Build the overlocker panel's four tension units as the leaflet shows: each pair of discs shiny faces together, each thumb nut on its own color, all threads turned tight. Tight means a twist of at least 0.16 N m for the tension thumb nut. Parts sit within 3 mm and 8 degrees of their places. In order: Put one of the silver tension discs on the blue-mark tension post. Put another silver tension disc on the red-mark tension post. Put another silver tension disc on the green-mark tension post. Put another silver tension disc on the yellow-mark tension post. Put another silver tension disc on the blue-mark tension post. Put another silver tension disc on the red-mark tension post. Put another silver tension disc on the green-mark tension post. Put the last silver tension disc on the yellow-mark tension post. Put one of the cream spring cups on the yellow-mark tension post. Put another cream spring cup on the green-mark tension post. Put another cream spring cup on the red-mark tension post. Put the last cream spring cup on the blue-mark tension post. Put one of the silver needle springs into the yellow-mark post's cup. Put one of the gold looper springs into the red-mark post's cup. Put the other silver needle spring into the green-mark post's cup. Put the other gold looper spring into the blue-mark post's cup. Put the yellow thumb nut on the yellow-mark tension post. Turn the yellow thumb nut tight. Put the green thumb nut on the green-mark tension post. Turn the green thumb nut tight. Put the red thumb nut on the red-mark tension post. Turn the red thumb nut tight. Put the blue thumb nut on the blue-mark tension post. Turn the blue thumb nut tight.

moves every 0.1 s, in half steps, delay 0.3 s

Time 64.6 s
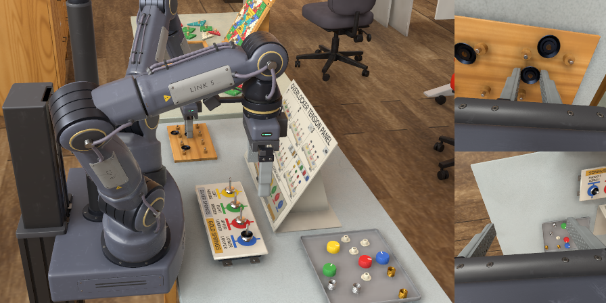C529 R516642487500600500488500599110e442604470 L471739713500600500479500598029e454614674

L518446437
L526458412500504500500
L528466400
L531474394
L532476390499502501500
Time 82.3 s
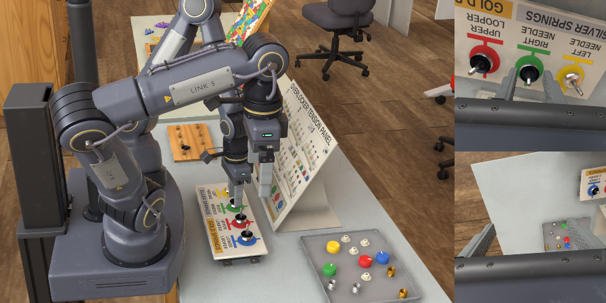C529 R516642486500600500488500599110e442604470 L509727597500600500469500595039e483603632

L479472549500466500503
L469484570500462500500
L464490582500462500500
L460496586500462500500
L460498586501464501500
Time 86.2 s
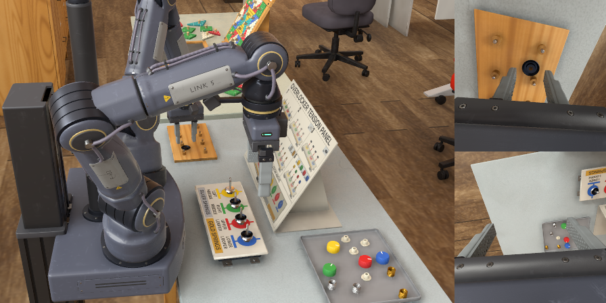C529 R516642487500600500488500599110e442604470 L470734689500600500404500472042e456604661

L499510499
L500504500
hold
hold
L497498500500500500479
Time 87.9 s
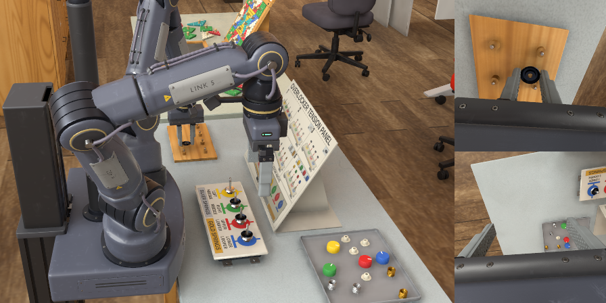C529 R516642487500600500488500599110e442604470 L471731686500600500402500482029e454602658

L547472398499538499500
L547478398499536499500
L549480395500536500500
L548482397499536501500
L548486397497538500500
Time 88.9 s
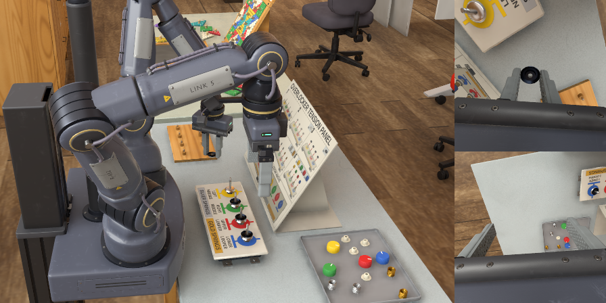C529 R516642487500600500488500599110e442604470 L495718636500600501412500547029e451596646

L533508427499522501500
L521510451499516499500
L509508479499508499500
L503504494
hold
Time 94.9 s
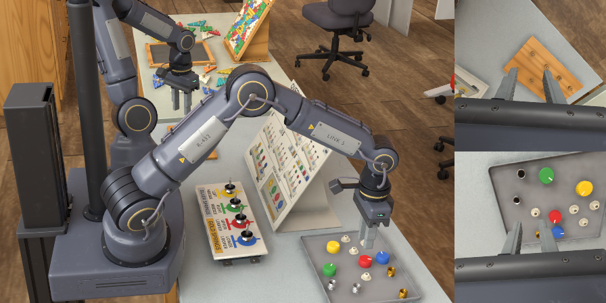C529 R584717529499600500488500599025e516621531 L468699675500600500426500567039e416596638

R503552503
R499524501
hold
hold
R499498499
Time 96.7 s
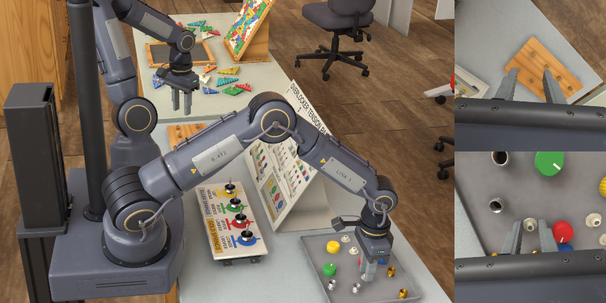C529 R587739532500600500488500599025e524634533 L469699675500600500426500567039e415596637

R499498499500500500482
hold
hold
hold
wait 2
R494488497
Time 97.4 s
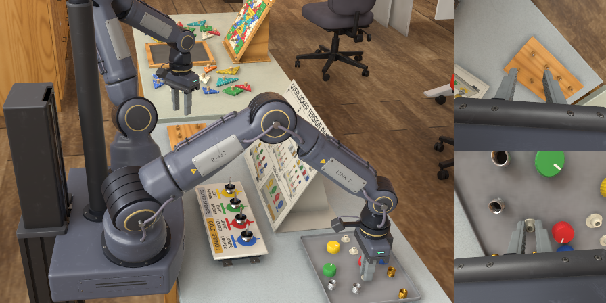C529 R587739532500600500488500599012e524634533 L469699675500600500426500567039e415596637

R484468496500498500500
R460450501500494500500
R428442509500492500500e447426510
R407446522500490500500
R398454535500490500500
R399466548499490501500
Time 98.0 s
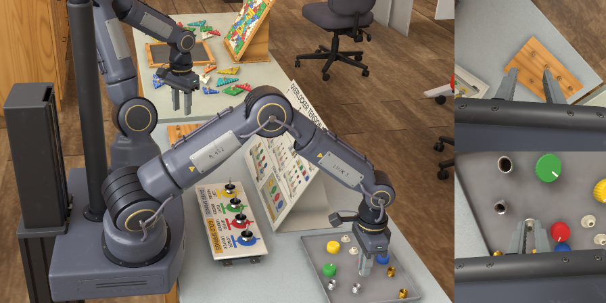C529 R582732532500600500486500599012e518624533 L469699675500600500426500567039e415596637

R401470558499492501500
R407474566500492500500
R410478572500490500500
R412482576501490501500
R416484580501490501500
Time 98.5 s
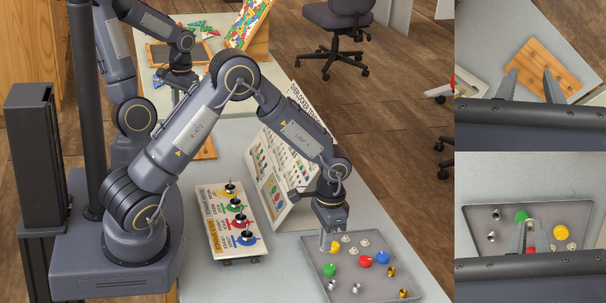C529 R557722543500600500478500597012e499608537 L468699675500600500426500567039e416596638

R420486584501492501500
R423486590500490500500e442488544
R428488591500490500500
R429490595500490500500
R435492595500492500500
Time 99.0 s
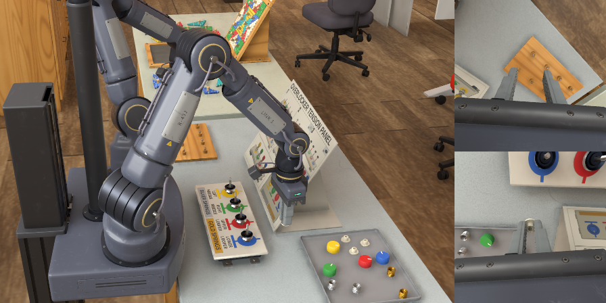C529 R534718566500600500469500595012e485602545 L469699675500600500426500567039e416596638

R438494598500490500500
R440496598501490501500
R442498599501490501500
R448502599501492501500
R450506599500492500500
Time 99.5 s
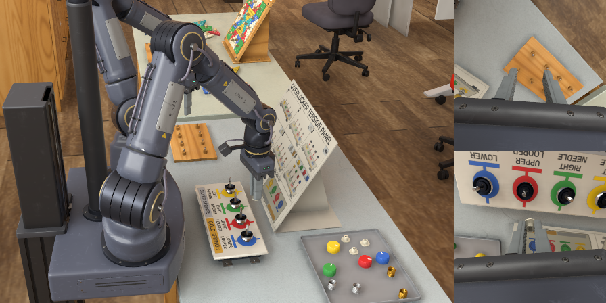C529 R517716591500600500461500592012e473603557 L468699675500600500426500567039e416596638

R461510582500494500500
R473512555503496500500e483524536
R484510529503496500500e491516521
R492506512
hold
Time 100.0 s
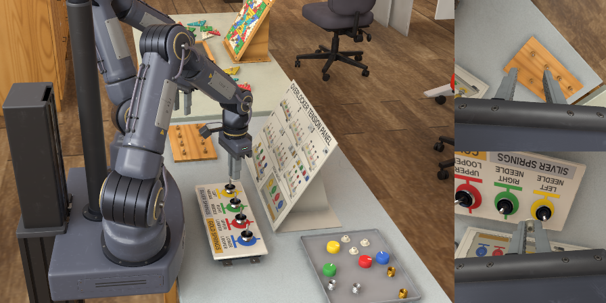C529 R507718612500600499455501589012e467609568 L468699675500600500426500567039e416596638

hold
R500498497
hold
hold
R501498496
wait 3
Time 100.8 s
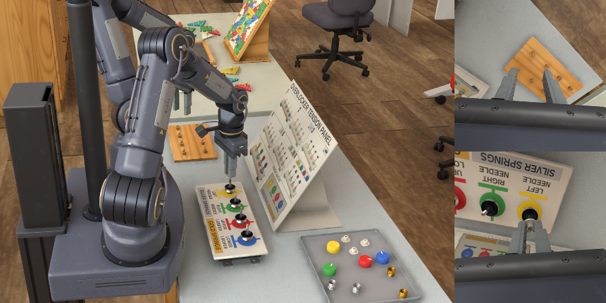C529 R506719615500600500454500589012e466610569 L468699675500600500426500567039e416596637

R498500496
R497504494
R497508497
R499512499
hold
hold
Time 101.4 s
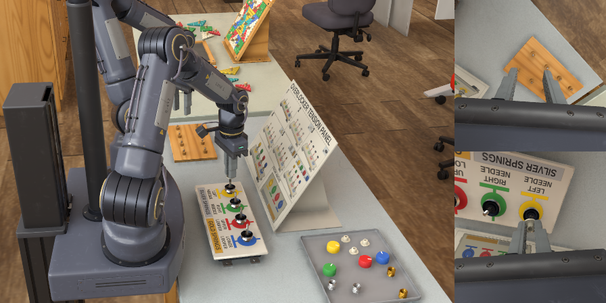C529 R506720614500600500454500589012e466610570 L468699675500600500426500567039e416596637

hold
R500510497
R500520497
R500526497
R500526497
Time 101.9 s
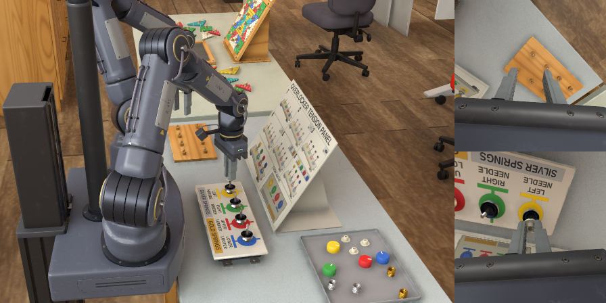C529 R506722615500600500454500589012e467611570 L468699675500600500426500567039e416596637

R500528497
R498526496499500501510 L501500499
R498526496499500501509
hold
hold
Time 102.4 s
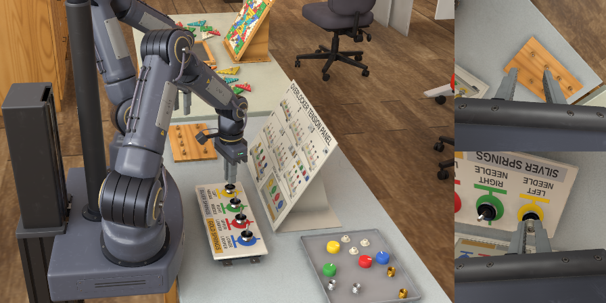C529 R506724615500600501454499589013e468612571 L468699675500600500426500567039e416596638

hold
R499526499
R500498500
R499474499
R500456494501500499504
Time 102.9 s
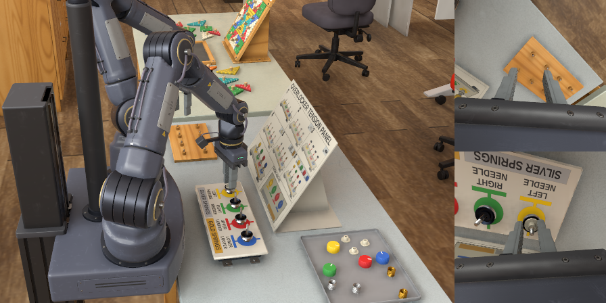C529 R506728615500600500454500589022e469614573 L469699675500600500426500567039e416596638

R504452479501494499500
R510458457500486500500
R522472427500476500500
R531482406500470500500
R541490396500466500500
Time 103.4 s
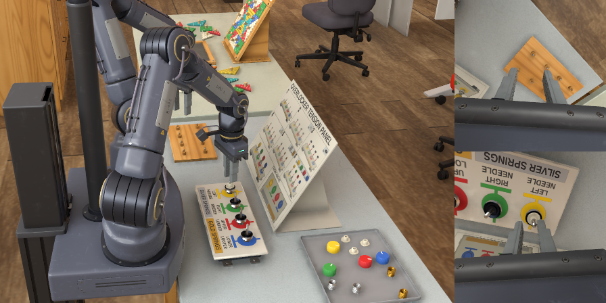C529 R507719611500600500450500587022e468608567 L468699675500600500426500567039e416596638

R547494398500466500500e537478441
R554500402499468499500
R560502405499468499500
R568506410499468501500
R576508417500468500500
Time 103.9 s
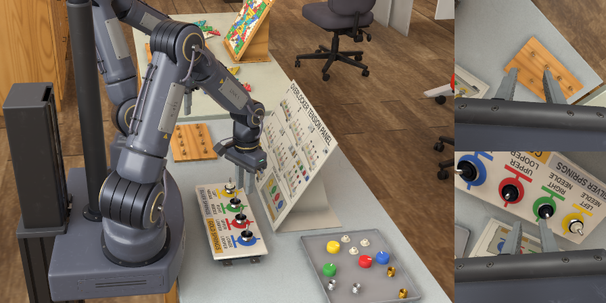C529 R518717587500600501428500569026e477601551 L469699675500600500426500567039e416596638

R584510423499466499500
R589512432499466499500
R592514444500466500500
R599516451500466500500
R601518460500468500500
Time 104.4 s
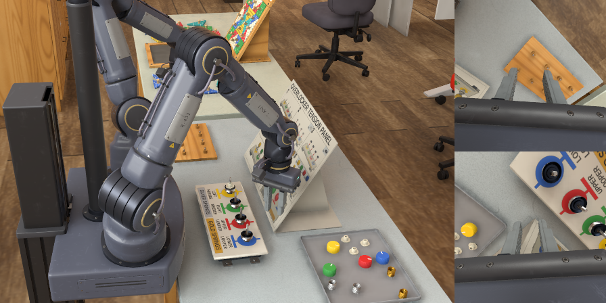C529 R540719565500600500410500543026e492603538 L469699675500600500426500567039e416596638

R604520469501468499500
R605522476500468497500
R604526483500468497500e565564498
R600532490500470500500e562572504
R588534495500472500500
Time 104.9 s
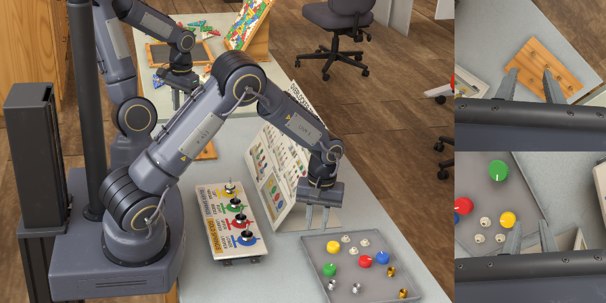C529 R564724557499600500402499518026e510615532 L469699675500600500426500567039e416596638

R562534498501480499500
R534528499500488497500
R514518500500494497500
hold
hold
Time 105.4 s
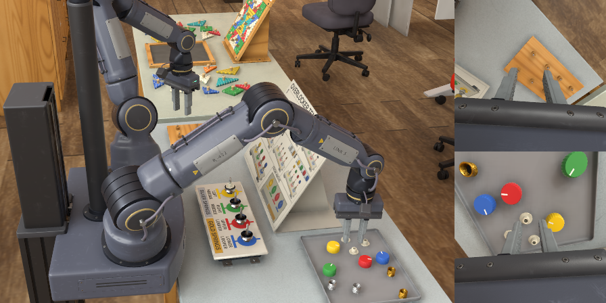C529 R584733556499600500400499497026e523631533 L469699675500600500426500567039e416596638

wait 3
R497498500
hold
R497498500
hold
hold
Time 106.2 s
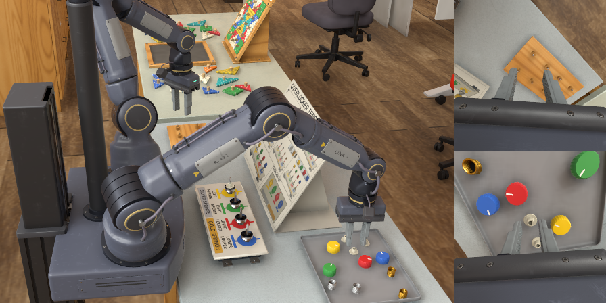C529 R584734556500600500400500496026e523632533 L469699675500600500426500567039e416596638

R499508499
R499518499
R499524499
R499520499
R497514500
R497510500
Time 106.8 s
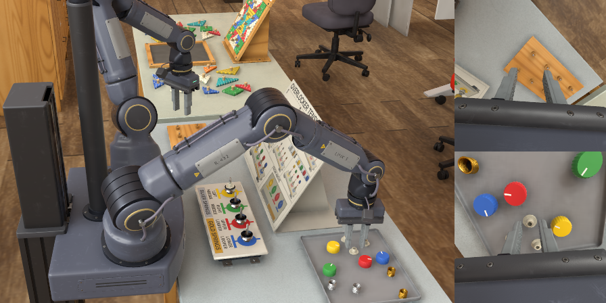C529 R584737556500600500400500496026e524633533 L469699675500600500426500567039e416596638

hold
hold
hold
R499498499500500500482
hold
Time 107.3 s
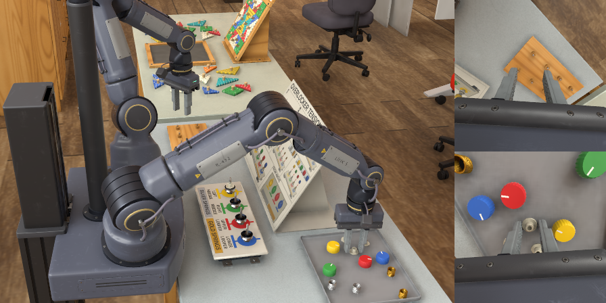C529 R584739556500600500400500496026e524635534 L469699675500600500426500567039e416596638

hold
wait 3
R496486496500500500496
R493466493
R483442486
R465424478
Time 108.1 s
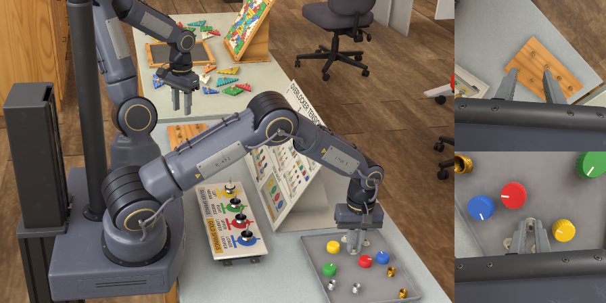C529 R584739556500600500400500496012e524634534 L469699675500600500426500567039e416596638

R441418475
R424426478
R411440487
R402452498
R398462511
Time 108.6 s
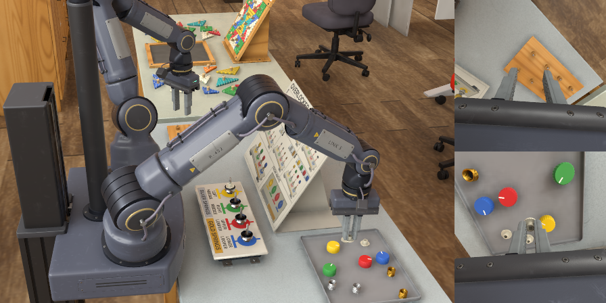C529 R576723552501600500400501496012e514618528 L469699675500600500426500567039e416596638

R399472523e436452500
R399482537e439462509
R402488548e448470514
R405494556e454478520
R413500563e464484526
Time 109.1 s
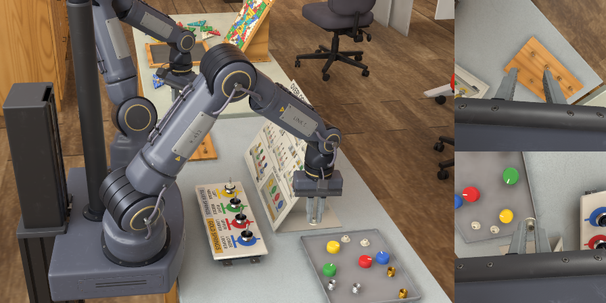C529 R551713555500600500400500496012e497603526 L469699675500600500426500567039e416596638

R417504570501500501500e470490535
R420508576
R426512578
R430514583
R436516582
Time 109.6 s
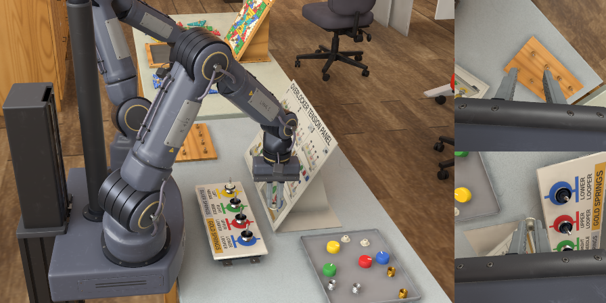C529 R527713573500600500400500496012e487599533 L469699675500600500426500567039e416596638

R443520578
R455520565
R469518548
R482512525
R492506509
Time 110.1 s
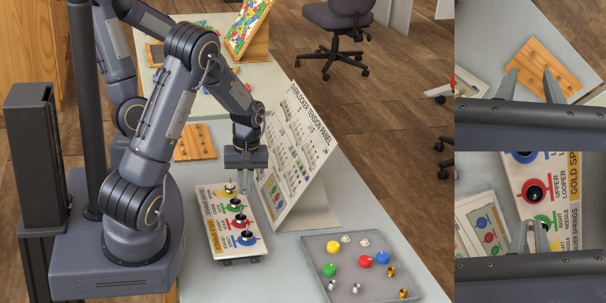C529 R512717591500600500400500496012e482602548 L469699675500600500426500567039e416596638

hold
hold
hold
hold
R499500499
R500504500
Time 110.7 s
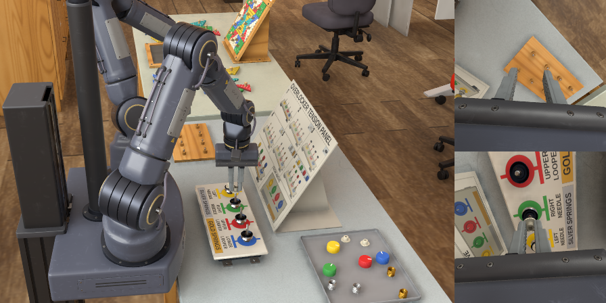C529 R509719596500600500400500496012e482603550 L469699675500600500426500567039e416596638

R500508500
R499510499
R497508497
hold
hold
hold
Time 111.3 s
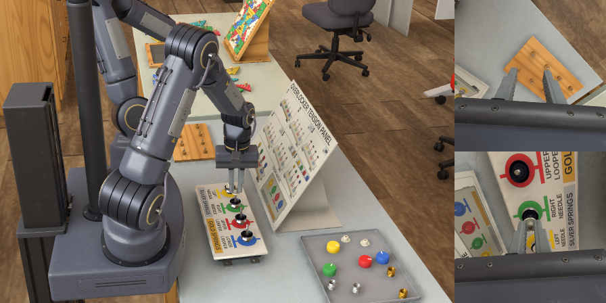C529 R509721597500600500400500496012e483604552 L469699675500600500426500567039e416596638

R499508499
R499520499
R500526497
R500524497
R500526497
R500528497500500500510
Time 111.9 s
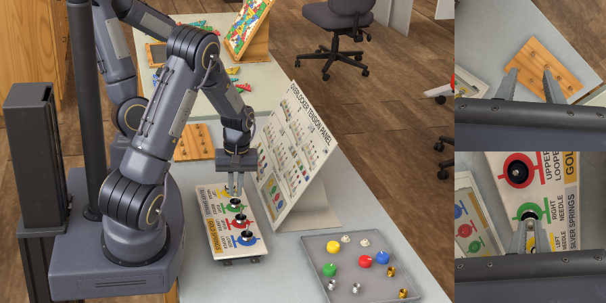C529 R509724597500600500400500496012e484605553 L468699675500600500426500567039e416596638

R500528497499500501509
hold
hold
hold
hold
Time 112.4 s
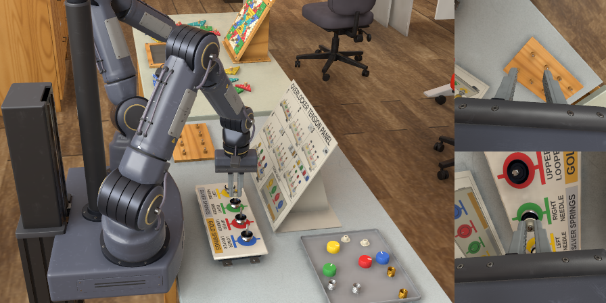C529 R509724597500600500400500496012e484605554 L468699675500600500426500567039e416596638

R499494499
R497474497
R500456494501500499504
R505452480501498499500e483474465
R513460457500496500500e490476458
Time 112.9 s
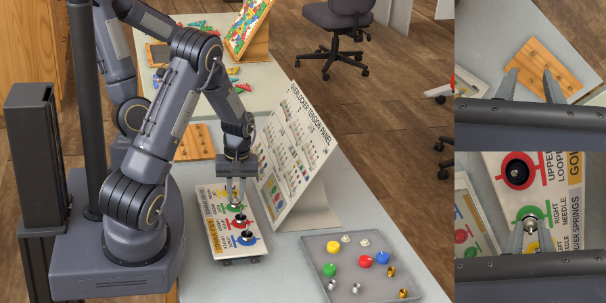C529 R509726597499600499400499496021e485606555 L469699675500600500426500567039e416596638

R525474430500494500500
R539484410500492500500
R550492398500490500500
R555496398500490500500
R564500403500492500500
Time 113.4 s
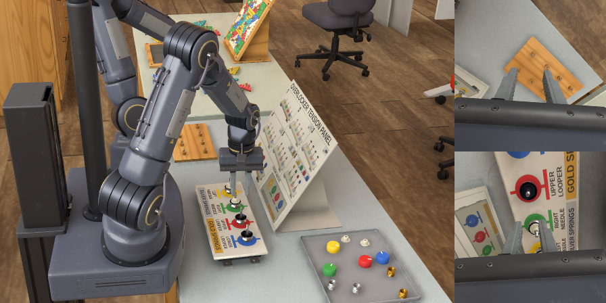C529 R515717582500600500400500491025e484600542 L469699675500600500426500567039e416596638

R571504410500492500500
R581508423500492500500
R589510432500492500500
R598512446499492499500
R604514460499490499500e554536496
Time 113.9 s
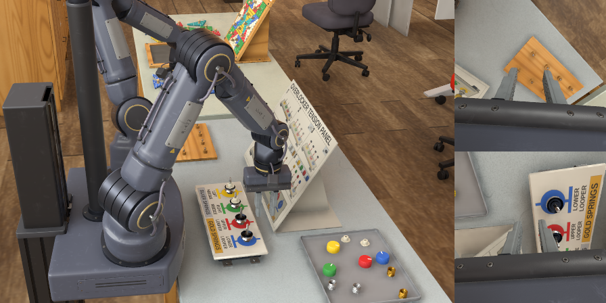C529 R534718560499600501401499483025e492601527 L469699675500600500426500567039e416596638

R607518477499490499500
R606520493500492500500
R609520507501492499500
R609522518501492499500
R603524528500492497500
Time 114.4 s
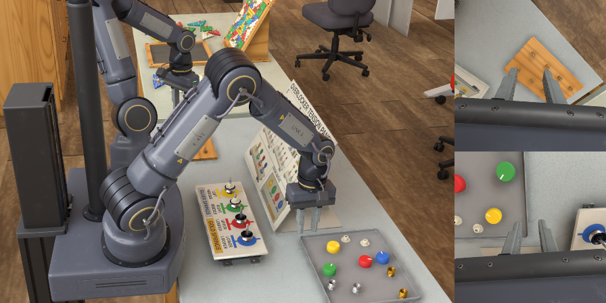C529 R558722553499600500403499476025e507611525 L469699675500600500426500567039e416596638

R600528537499492499500
R594532540500492500500
R582534539501492499500
R557532530
R532528519
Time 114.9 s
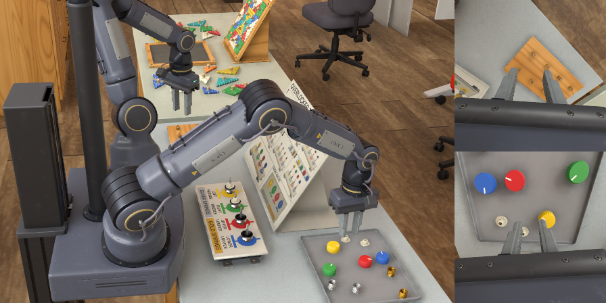C529 R585729560499600499405499469025e523632532 L469699675500600500426500567039e415596637

R513516507501498499500
hold
hold
R497498500
hold
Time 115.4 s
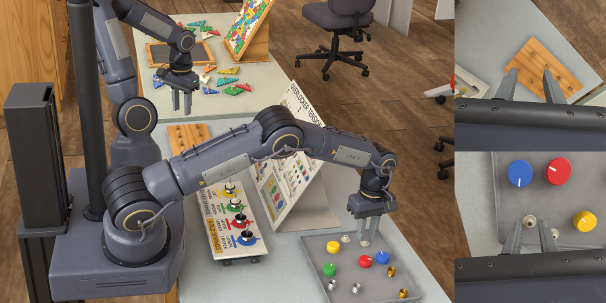C529 R593735565499600500406499466025e528644536 L469699675500600500426500567039e415596637

hold
R499510499
R499522501
R499522501
R499510499
R497502497
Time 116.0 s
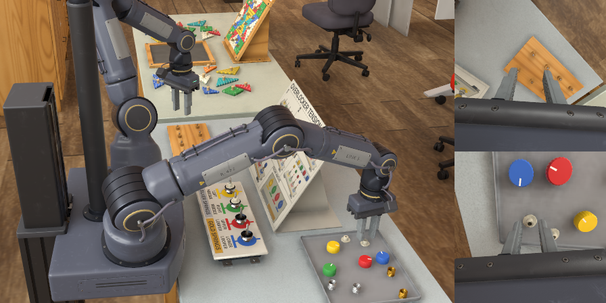C529 R593737565499600500406500466025e529645536 L469699675500600500426500567039e415596637

R497500497
hold
R499498499500500500482
hold
hold
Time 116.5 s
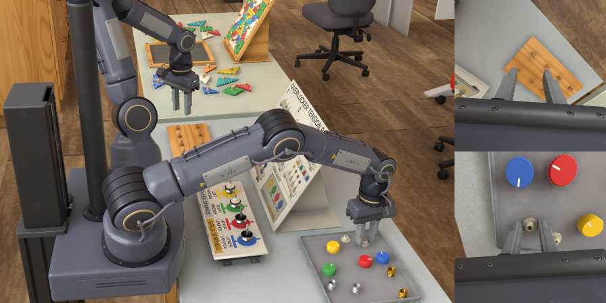C529 R593739565500600500406500466025e529646536 L469699675500600500426500567039e415596637

hold
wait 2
R499496499
R494478497500502500500
R486456498500504500500
R459442494500508500500
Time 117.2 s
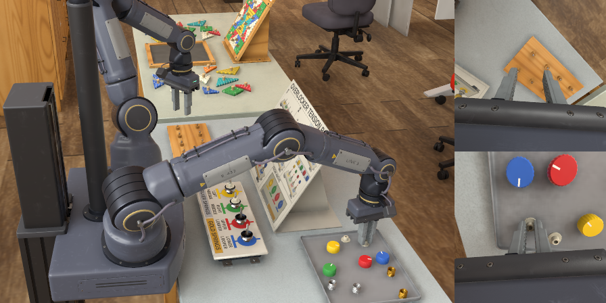C529 R593739565499600500406500466012e529646536 L469699675500600500426500567039e415596637

R430440486500510500500e456406488
R409446480500510500500
R402456476500510500500
R397468475499510501500
R395472475499510501500
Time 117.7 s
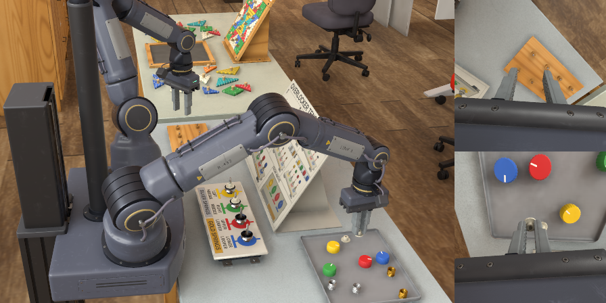C529 R584728563500600500404500471012e520628533 L469699675500600500426500567039e416596638

R390476479500512500500
R391478485500512500500
R389482495499510501500
R391486504500510503500
R396490517500510503500
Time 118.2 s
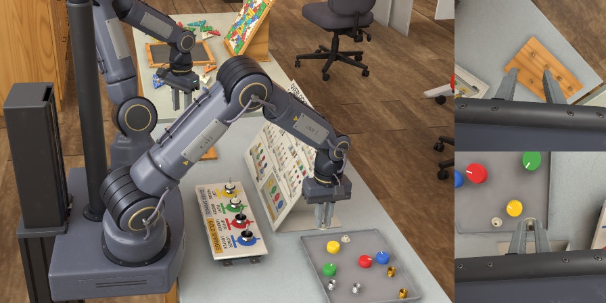C529 R555720558501600500402501482012e504609527 L469699675500600500426500567039e416596638

R398490530500510500500
R402492545500510500500e447476527
R405496556500510500500
R417502562500510503500
R430506563501508501500
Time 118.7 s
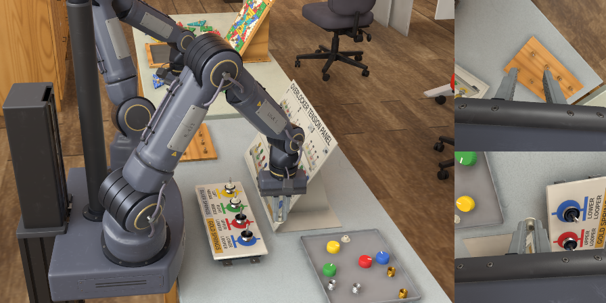C529 R531717562500600500401500490012e490600529 L469699675500600500426500567039e416596638

R453508549500506500500
R468510533500504500500
R485508516
hold
hold
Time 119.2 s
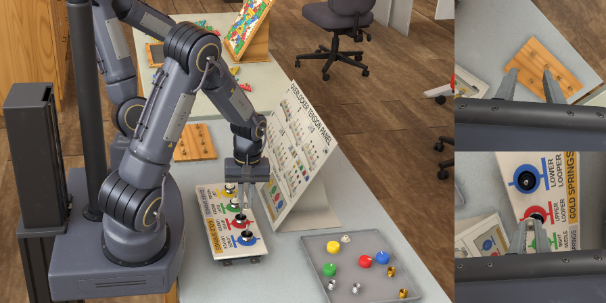C529 R513718577500600499400500497012e483599538 L469699675500600500426500567039e416596638

R499498499
hold
R499500499
R500504500
R500510500
R499512499
